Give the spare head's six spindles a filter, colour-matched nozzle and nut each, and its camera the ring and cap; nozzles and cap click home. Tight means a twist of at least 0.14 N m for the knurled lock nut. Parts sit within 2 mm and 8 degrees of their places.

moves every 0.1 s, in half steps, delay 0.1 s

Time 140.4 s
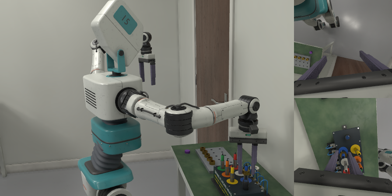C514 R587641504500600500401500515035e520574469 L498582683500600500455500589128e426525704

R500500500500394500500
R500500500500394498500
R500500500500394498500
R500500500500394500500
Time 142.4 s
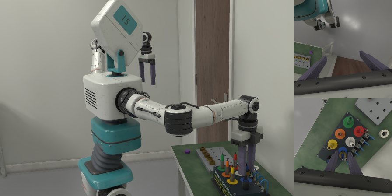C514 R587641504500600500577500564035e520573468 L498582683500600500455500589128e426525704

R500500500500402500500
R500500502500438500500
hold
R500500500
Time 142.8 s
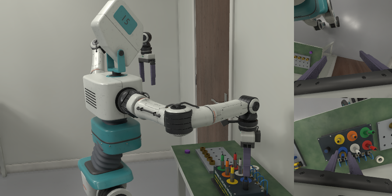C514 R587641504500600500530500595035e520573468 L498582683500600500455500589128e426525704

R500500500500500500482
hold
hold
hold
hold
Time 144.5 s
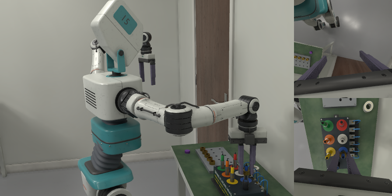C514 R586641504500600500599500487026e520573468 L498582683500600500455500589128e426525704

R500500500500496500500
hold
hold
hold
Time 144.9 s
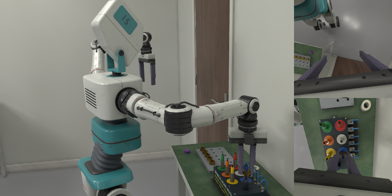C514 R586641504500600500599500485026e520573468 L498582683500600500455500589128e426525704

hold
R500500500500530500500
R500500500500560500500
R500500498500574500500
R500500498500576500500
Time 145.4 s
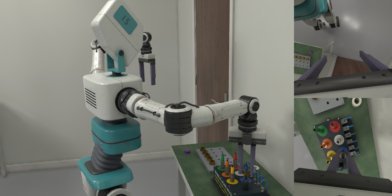C514 R586641504500600500591500458027e520573468 L498582683500600500455500589128e426525704

R500500500500576500500
R502500500500570500500
R502500500500546500500
hold
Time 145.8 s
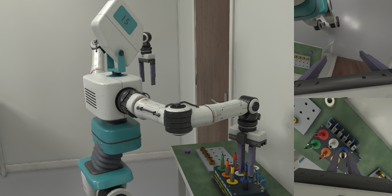C514 R586641504500600500559500419027e520572468 L498582683500600500455500589128e426525704

hold
hold
R502500500498502500511
hold
hold
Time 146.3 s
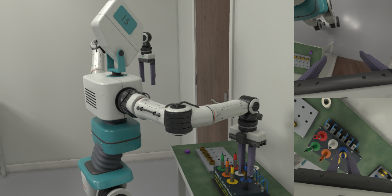C514 R586641504500600500556500417026e520573469 L498582683500600500455500589128e426525704

R500500500
hold
hold
hold
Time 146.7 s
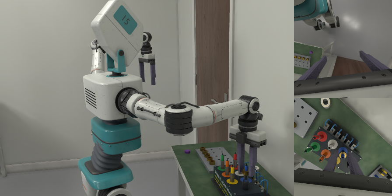C514 R586641504500600499556500417037e520573469 L498582683500600500455500589128e426525704

hold
hold
hold
R500500498
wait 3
R500486500
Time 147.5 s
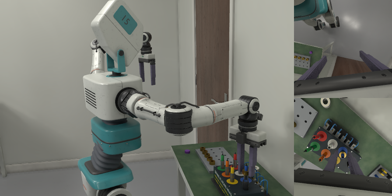C514 R586641503500600499556500417037e520573468 L498582683500600500455500589128e426525704

R500468500
R500452500
R498446504500498500500
R494454516500486500500
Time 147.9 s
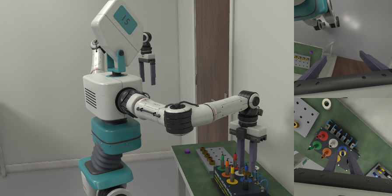C514 R586635503500600499556500417037e520572468 L498582683500600500455500589128e426525704

R492468532500472500500
R486484552500464500500
R480494568500464500500
R478500574500464500500
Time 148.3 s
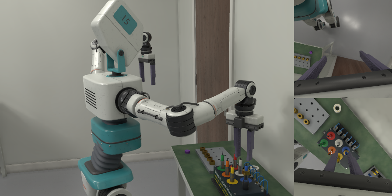C514 R584627510500600499570499428037e523575470 L498582683500600500455500589128e426525704

R478502576500464502500
R480504576500466502500
R480508576502466500500
R478516576502464500500
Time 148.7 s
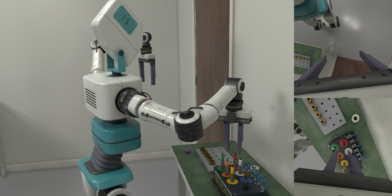C514 R580627527500600499586499449037e530581475 L498582683500600500455500589128e426525704

R478522572500464500500e532524530
R480532568500464502500
R482540564500466502500
R482548562500466500500
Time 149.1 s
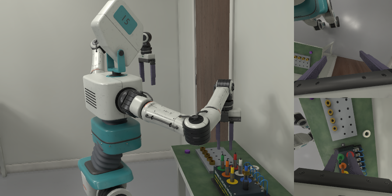C514 R575632542500600499597500474037e537587482 L498582683500600500455500589128e426525704

R482550560502464500500
R482550560502464500500
R484548558500464500500
R486544550500466500500
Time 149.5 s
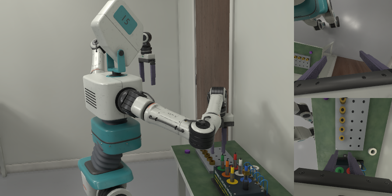C514 R571643556500600499600500501037e542594489 L498582683500600500455500589128e426525704

R488540542502466500500
R492534534502464500500
R494528524500464500500
R496520514500466500500
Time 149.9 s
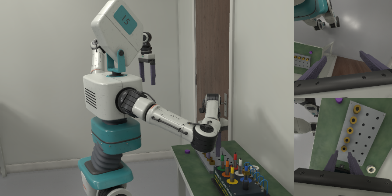C514 R569652565500600500596500528037e545600496 L498582683500600500455500589128e426525704

R498514506500468500500
R498508502500480500500
R500502500
hold
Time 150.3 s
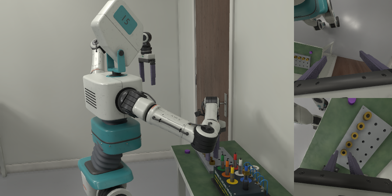C514 R568655567500600499588500548037e546601497 L498582683500600500455500589128e426525704

hold
R502508502
R504516502
R502522502
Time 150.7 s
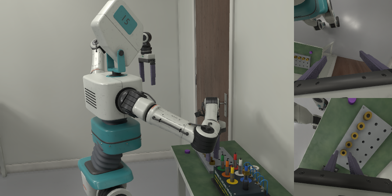C514 R568656567500600499588500548037e545601497 L498582683500600500455500589128e426525704

R502522500
R500516500
R500510500
hold
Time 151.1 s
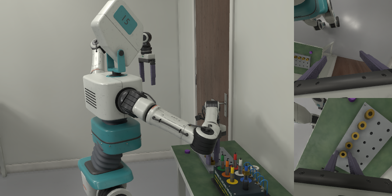C514 R568660568500600499588500548037e545602497 L498582683500600500455500589128e426525704

hold
R500500500500500500483
hold
hold
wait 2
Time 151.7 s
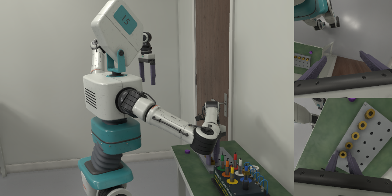C514 R569660568500600499588500548026e545603497 L498582683500600500455500589128e426525704

hold
R500500500500500500493
R500500500500500500504
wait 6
R500484500
R500466498500496500500
R500450482500482500500
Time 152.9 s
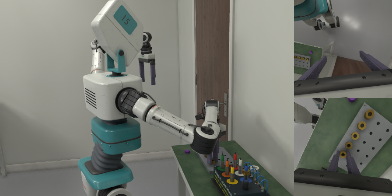C514 R569658567500600499588500548026e545602497 L498582683500600500455500589128e426525704

R502438462500470502500
R504430442500464502500
R506428426500462500500
R504428418500460500500
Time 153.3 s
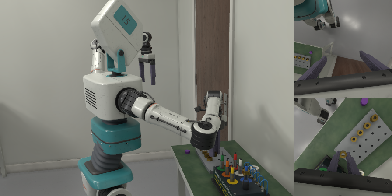C514 R569644558500600500575500567026e544595491 L498582683500600500455500589128e426525704

R506430416500460502500
R506438412498462502500
R507448408498462500500
R507464400500462500500
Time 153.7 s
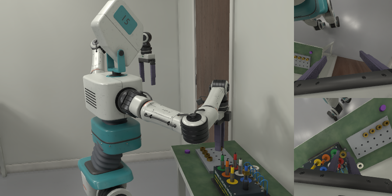C514 R570630539500600500552500585026e534584479 L498582683500600500455500589128e426525704

R509480394500462500500
R509490394498460500500
R507496398498460500500
R506502412498460500500
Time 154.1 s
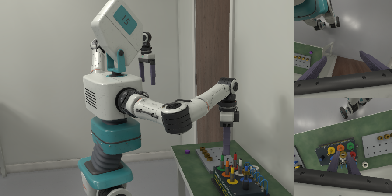C514 R572626516500600500525500597026e519571468 L498582683500600500455500589128e426525704

R504506430500460500500
R502510454500462500500
R502512476498464500500
R502508490498476500500
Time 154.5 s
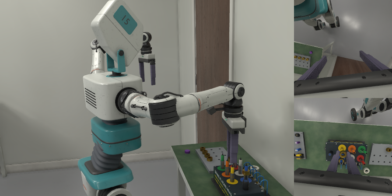C514 R573627503500600500497500600026e509564464 L498582683500600500455500589128e426525704

hold
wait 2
R500502502
R500506502
R500510500
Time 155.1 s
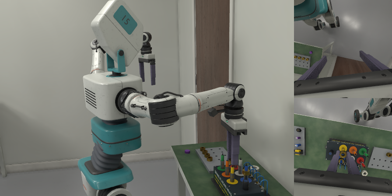C514 R573628503500600500489500599026e508563464 L498582683500600500455500589128e426525704

R500510500
R500510500
R502512500
R500512500
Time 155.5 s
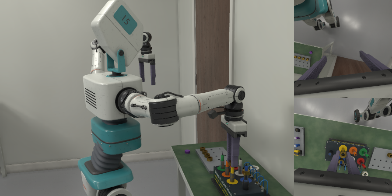C514 R573630503500600500489500599026e509563464 L498582683500600500455500589128e426525704

R500510500
R500510500
R500512500
R500512500
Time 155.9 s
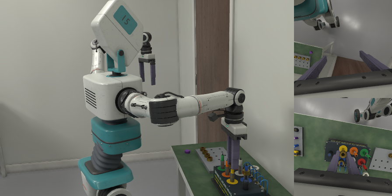C514 R573633503500600500489500599026e509563464 L498582683500600500455500589128e426525704

R500510500
R500510500e498506498
R500512500
R500512500
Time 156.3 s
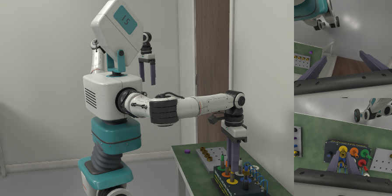C514 R573635503500600500490500599026e509564464 L498582683500600500455500589128e426525704

R500512500
R500510500
R500510500
R500512500
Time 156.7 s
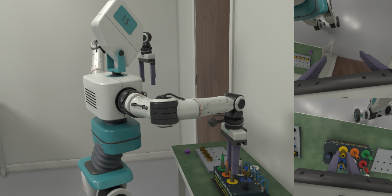C514 R573638502500600500489500599026e509564464 L498582683500600500455500589128e426525704

R500510500
R500500500
hold
hold
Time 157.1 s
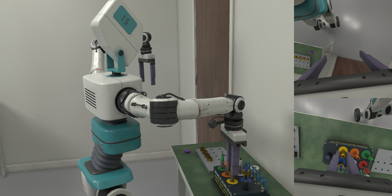C514 R573639503500600500489500599026e509564464 L498582683500600500455500589128e426525704

hold
hold
hold
R500502500500544500500
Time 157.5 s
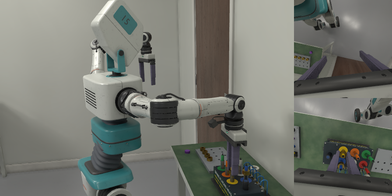C514 R573638502500600500489500599026e509564464 L498582683500600500455500589128e426525704

R500504500500588500500
R500504500500604500500
R500504500500604500500
R500502500500604498500
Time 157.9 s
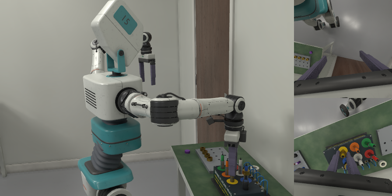C514 R573639502500600500549501587026e509564465 L498582683500600500455500589128e426525704

R500504500500600498500
R500504500500576500500
R502504500502550500500
R502504500502538500500
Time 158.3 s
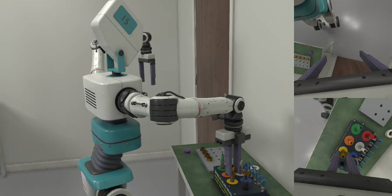C514 R573639502500600500591500541026e509563465 L498582683500600500455500589128e426525704

R502504500500536500500
R502504500500536500500e502506500
R502504502500540500500
R502504502500562500500
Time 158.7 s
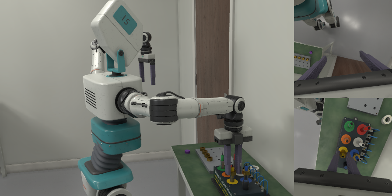C514 R573639502500600500599500514026e509563465 L498582683500600500455500589128e426525704

R502504502500584500500
R502504502500574500500
R502504500500550500500
R502504500500536500500
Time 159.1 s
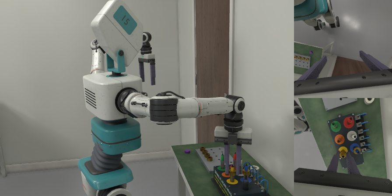C514 R573639502500600500593500463026e509562465 L498582683500600500455500589128e426525704

R502504500500534500500
R504504502500536498500
R504504502500536498500
R502504500500534500500
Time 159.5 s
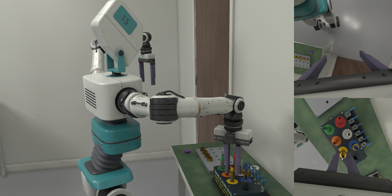C514 R573639503500600500580500440026e509562465 L498582683500600500455500589128e426525704

R502504500502534500500
R502504500500534500500e500508498
R502504500500534500500
R502504500500534500500
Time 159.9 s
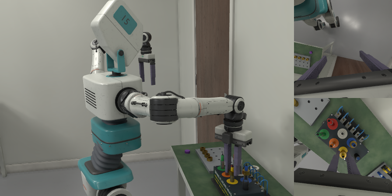C514 R573639503500600500562500421026e509562465 L498582683500600500455500589128e426525704

R502504500500540500500
R502504500500564500500
R502504500500590500500
R502504500500602500500
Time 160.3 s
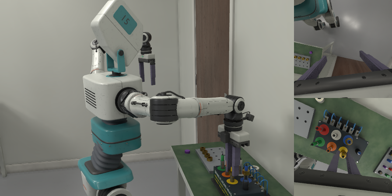C514 R573639503500600500525500403026e509562465 L498582683500600500455500589128e426525704

R502504500500606500500
R502504500500606500500
R502504500500606500500
R502504500500606500500e500502500
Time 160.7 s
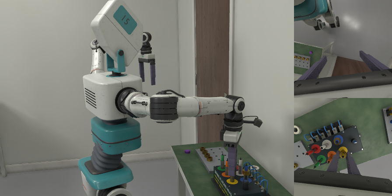C514 R573639503500600500449500414026e509561465 L498582683500600500455500589128e426525704

R502504500500606500500
R502504500500604500500
R502504500500604500500
R502504498500606500500
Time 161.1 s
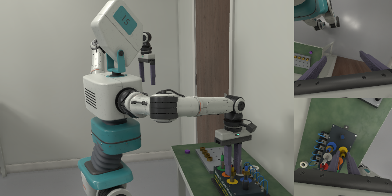C514 R573639503500600500403500475026e509561465 L498582683500600500455500589128e426525704

R502504498500606500500e502504500
R502504498498606500500
R502504500498598500500
R502504500500562500500
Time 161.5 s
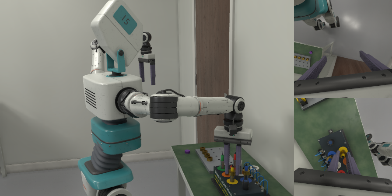C514 R573640503500600500414500551026e509561465 L498582683500600500455500589128e426525704

hold
R502504498500504500500
hold
hold
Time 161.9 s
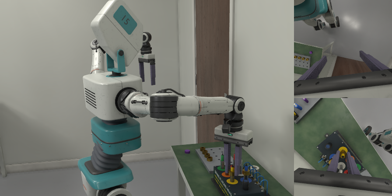C514 R573640503500600500425500567026e509560465 L498582683500600500455500589128e426525704

R500500500
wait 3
R500500500500500500510
R500500500500500500509
hold
hold
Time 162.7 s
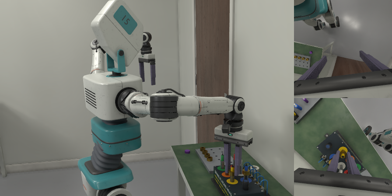C514 R573640503500600500425500567026e509560465 L498582683500600500455500589128e426525704

hold
hold
R500502500500498500500
R502502500500462500500
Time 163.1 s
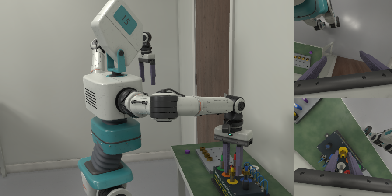C514 R573640503500600500425500566035e509560465 L498582683500600500455500589128e426525704

R502504500500418500500
R500502500500396500500
R500500498500390500500
R500500498500390500500
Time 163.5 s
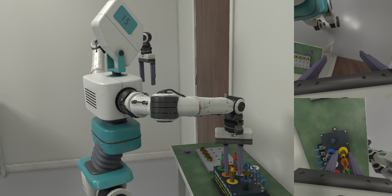C514 R573640503500600500401500512035e509561465 L498582683500600500455500589128e426525704

R500500500500390500500
R500500502500390500500
R500500500500390500500e498506498
R500500500500390500500
